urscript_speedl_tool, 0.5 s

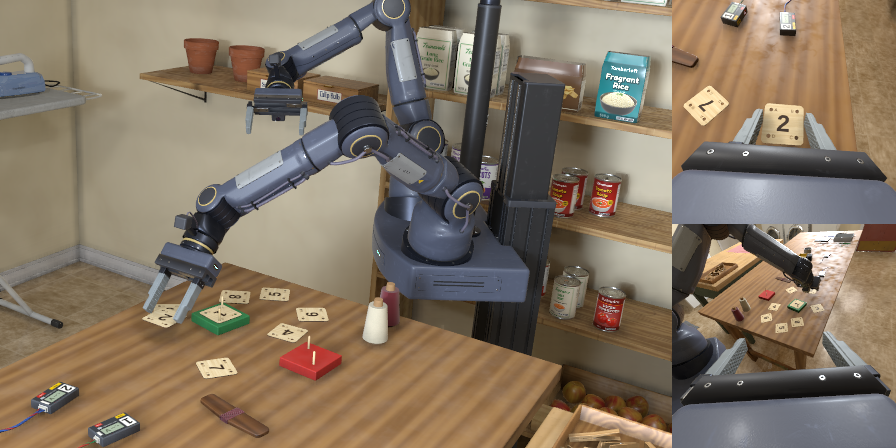R -109 451 1906, 1 46 -89, -100 5 2, 110. L -266 682 1399, -35 71 -61, -87 0 49, 60. Camera 738, 2 33 94, 100 -7 0

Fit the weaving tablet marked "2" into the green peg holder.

speedl(in_tool([0.000, 0.000, 0.000, 0.00, 0.00, 0.00]), a=5) # right
rq_move(0) # right
speedl(in_tool([-0.110, -0.066, -0.145, -0.25, 0.01, 0.25]), a=5) # left
rq_move(123) # left
